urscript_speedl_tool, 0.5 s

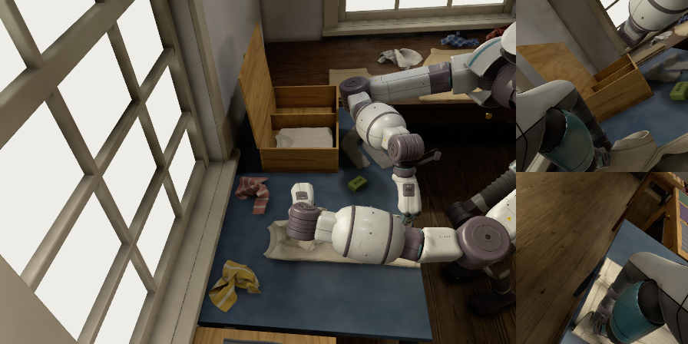R 369 1093 919, 4 98 21, -13 21 -97, 0, tips 20 49 153, 27 61 154, 6 60 154. L 35 1019 929, -2 92 39, 4 40 -92, 0, tips 18 -45 153, 27 -60 154, 6 -62 154. Base. Camera 1156, -8 67 74, 99 11 0

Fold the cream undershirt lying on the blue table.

speedl(in_tool([0.000, 0.039, 0.014, 0.14, 0.00, 0.00]), a=5) # right
rq_move(255) # right
set_thumb([0.000, 0.000, 0.000]) # right
set_index([0.000, 0.000, 0.000]) # right
set_middle([0.000, 0.000, 0.000]) # right
speedl(in_tool([-0.015, 0.104, 0.009, 0.22, -0.06, -0.16]), a=5) # left
rq_move(255) # left
set_thumb([0.000, 0.000, 0.000]) # left
set_index([0.000, 0.000, 0.000]) # left
set_middle([0.000, 0.000, 0.000]) # left
set_base([0.000, 0.000, 0.000])
